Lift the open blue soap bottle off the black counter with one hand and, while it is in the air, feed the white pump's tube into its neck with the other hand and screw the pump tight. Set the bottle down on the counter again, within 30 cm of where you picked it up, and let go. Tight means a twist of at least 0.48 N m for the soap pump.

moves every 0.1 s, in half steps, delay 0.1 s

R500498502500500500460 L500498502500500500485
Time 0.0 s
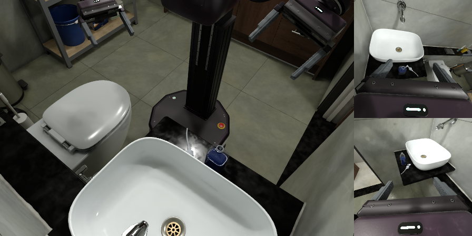C554 R454617404551548429421494439110e405615519 L550585351432559456435480573110e633574444

R510504495502502500460 L498512498498500500500e501512492
R525514482504506502460 L493532490496498500500e505526486
R542526467508512503460 L487554483494498500500e503530484
R555534456512516503460 L480572475492496501500e501518490
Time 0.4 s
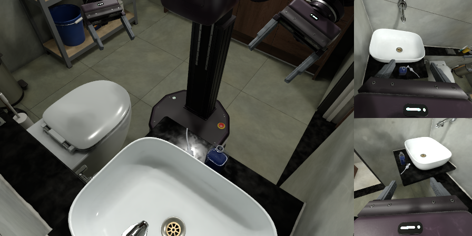C554 R457619401548550428419495442085e404617515 L548590349432558454434481573095e634577442

R562538449512518503500 L478582472492496503500
R564540449512520503500 L478584474492496503500
R563540451514520503500 L482584477490496503500
R563538453514518503500 L483586483488494501500
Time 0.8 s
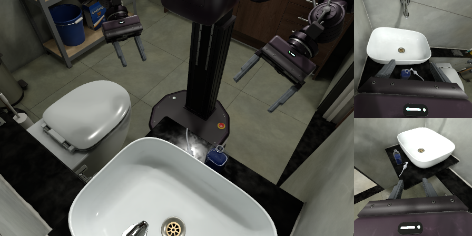C554 R471628390537559428411498454052e407624494 L543609342433554449433484572095e634579440

R563538453512518503500e530500395 L487588489488494501500
R563540451512518503500e531488399 L490588495488494503500e501498484
R561540451514518503500e541484401 L494588500488494503500e501500482
R561538453514518503500e543472403 L498588506488494501500e501508482
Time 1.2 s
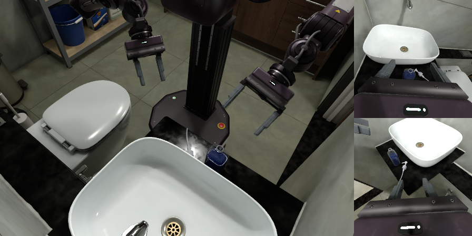C554 R485637378525567430406500466052e414625471 L540629340434548442430489571095e635579437

R563538453512520503500e553474408 L503588512486494503500e501516480
R563538453512520503500 L507588519486494503500
R563538453512518503500 L508586523486494503500
R561536453512518503500 L508586523486494503500e492504420
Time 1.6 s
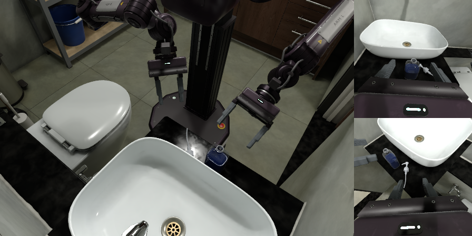C554 R499646367514574435402501480052e427620450 L541649342436541435427495568095e635582433

R553532460512516501500 L508576521488494501500e484494393
R540524471508512501500 L507558518490494499500e473490374
R523514484504506502500 L503530512494496500500e470492398
R508504497502502500500 L499508508e484498449
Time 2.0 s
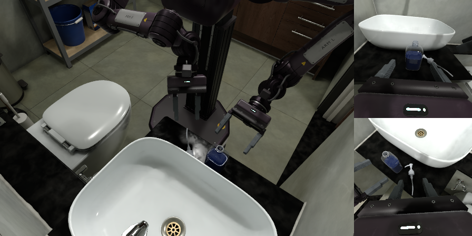C554 R510653358505580440400500491052e443618439 L543664346439535430425500566095e632581412

hold
hold
L500498502
hold
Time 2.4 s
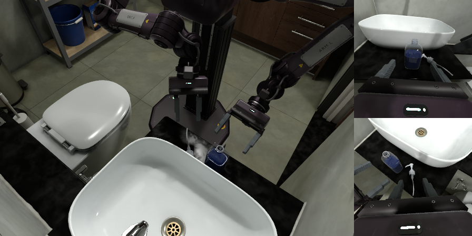C554 R510653358505580440400500492052e444617438 L543664346439535429424500565095e630581406

L498500498
L487506489
L474516478
L463526465
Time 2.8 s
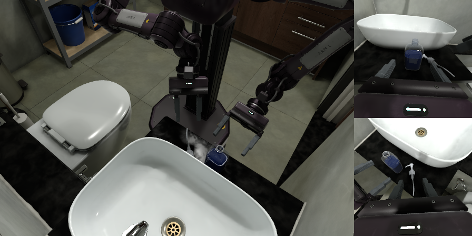C554 R511653358505580440400500491052e444617438 L541666344439535429424500565095e628581403

L459528459
L463522465e457522441
L472514474e469518464
L481508481e480514479
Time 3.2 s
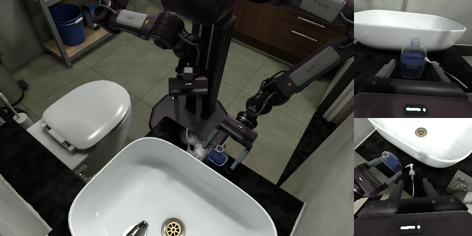C554 R510654358505580440400500492052e444617438 L533672335439535429424500565095e619586387

L487506489e485510487
L494502494e491506493
Le496502498
hold
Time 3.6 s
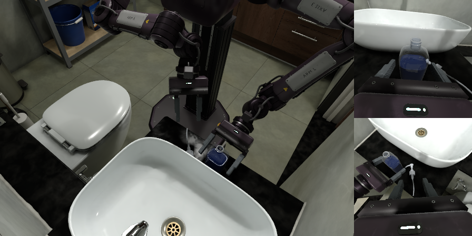C554 R511653358505580440400500491052e445618438 L531673332439535429424500565095e616588384

L500498504498500500460
L500498504498500500460
L500500504500500500460
hold
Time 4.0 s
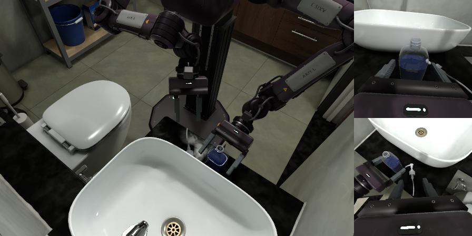C554 R511653358505580440400500491052e445618438 L531673333439534429424500565088e616588384

L500498502500500500460
L498498502500500500460
L498498502500500500490
L500498502500500500490
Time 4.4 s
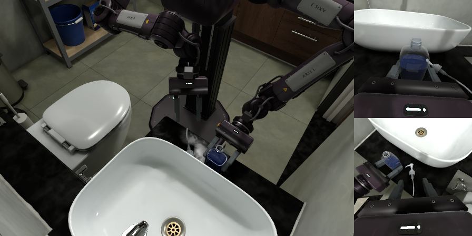C554 R511653358505580440400500491052e445618438 L531673333439534429424500565060e616588384

L500498502500500500490
hold
hold
hold
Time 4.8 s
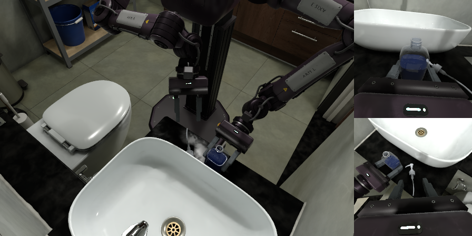C554 R510653358505580440400500491052e445617438 L531673332439534429424500565060e616588384

hold
hold
L500496504
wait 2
L498494504
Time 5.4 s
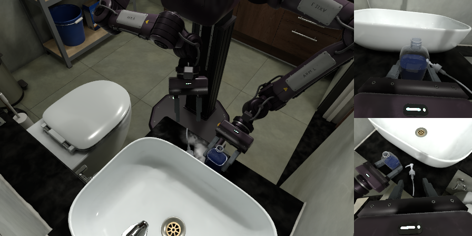C554 R511653358505580440400500491052e445617438 L531673333439535429424500565060e616588384

L500484506
L502470506
L505456508498502500500
Re502496498 L507446508498508500500e531466542
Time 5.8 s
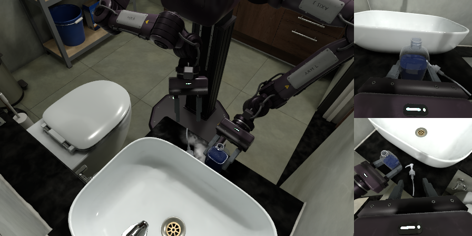C554 R511653358505580440400500491052e445618438 L531670333439535429424500565060e619586387

L512450505500516500500
L518462503500526500500
L518470501498530502500
L518482501500528500500
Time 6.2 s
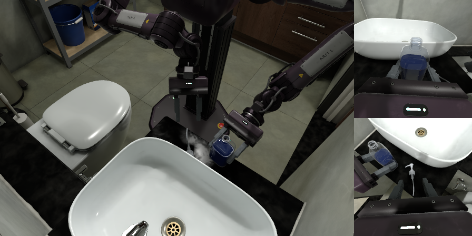C554 R511653358505580440400500491052e445617438 L533660334431534436432500574060e625578397

L514488501500522500500
L510490503500516500500
L506492504500508500500
hold
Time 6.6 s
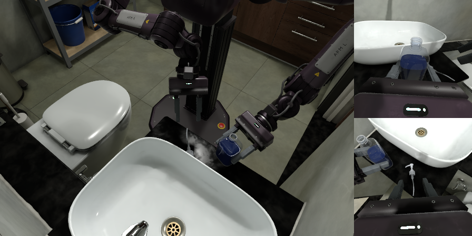C554 R511653358505580440400500491052e444617438 L537658334421534450446500584060e628575402

hold
hold
R501518492502498500494
R504538478
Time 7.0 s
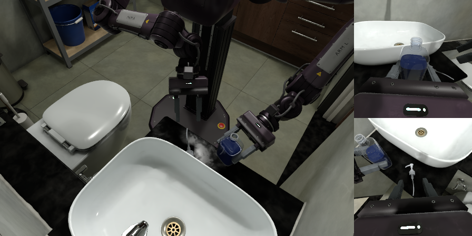C554 R510653358505580440400500491052e444617438 L537657334420534450447500585060e628575402

R505556465504496500500
R507570459506494500500
R507574457504494500500
R507568459502496500500
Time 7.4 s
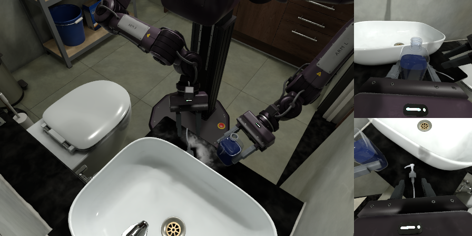C554 R512666350507583444401500489046e446617437 L537657334420534450447500585060e628575402

R504552468
R502536478500498500500
R501524486
R501516492
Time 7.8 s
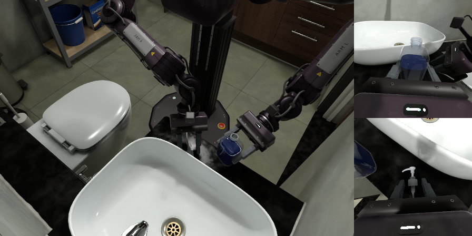C554 R513678343507584446401500487046e452616435 L537657334420534450447500585060e628575402

R500508496
hold
hold
R500496504500500500460
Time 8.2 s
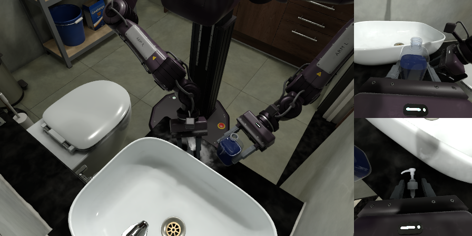C554 R513681341508583445401500486046e453616434 L537657334420534450447500585060e628575402

R500496504500500500460
R500498504498500500460
hold
R498498502500500500469
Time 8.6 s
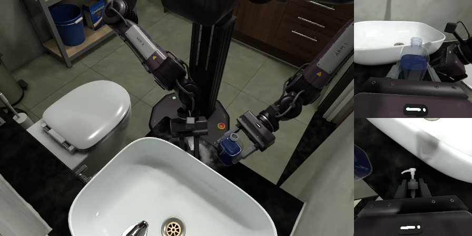C554 R513681341507583445401500486026e453616434 L537657334420534450447500585060e628575402

hold
hold
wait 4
R500498504
R500496506
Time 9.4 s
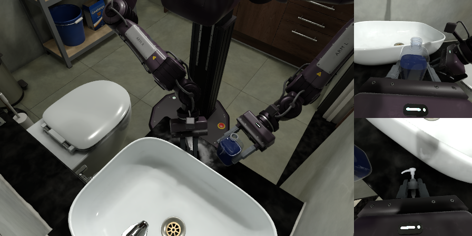C554 R513681341507583445401500486025e453616434 L537657334420534450447500585060e628575402

hold
hold
hold
R499482510498500498500
R497462518496498498500
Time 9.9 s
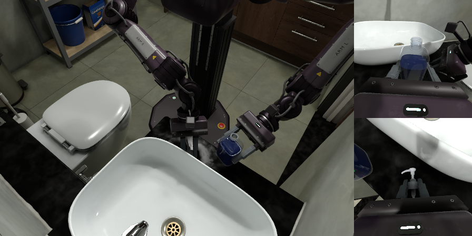C554 R513681341507583445401500486025e453616434 L537657334420534450447500585060e628575402

R492444527490496495500
R490432529483494491500
R484430527479490488500e430504533
R480432526473488486500 L496496504500502500500
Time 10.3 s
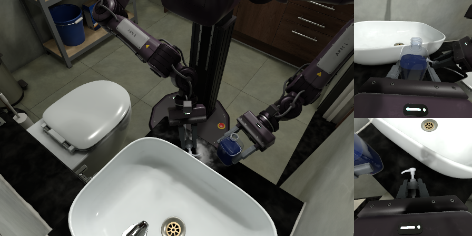C554 R512669346512578439401503484025e443616438 L537657334420534450447500585060e628575402

R478436524471488484500 L487496511500508500500
R480436524471488482500 L474494522498514500500
R480436524469486482500 L458492533498522500500
R478436524469486484500 L449490542500530500500
